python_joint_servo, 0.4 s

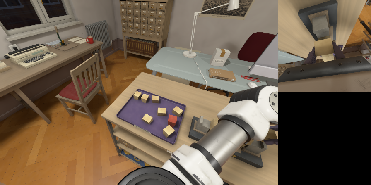R joints 34 108 119 57 70 111 20, 608 -447 154, 13 56 -82, -97 22 0, 50. Torso joints 621. Base. Camera 250 21 618, 70 19 -68, 26 -97 0
arm.servo_j([0.601, 1.887, 2.073, 0.998, 1.226, 1.929, 0.356])
arm.gripper.move(0.050)
torso.move(0.621)
base.move(0.000, 0.000, 0.000)

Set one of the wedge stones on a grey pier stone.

arm.servo_j([0.594, 1.866, 2.078, 1.011, 1.238, 1.903, 0.346])
arm.gripper.move(0.038)
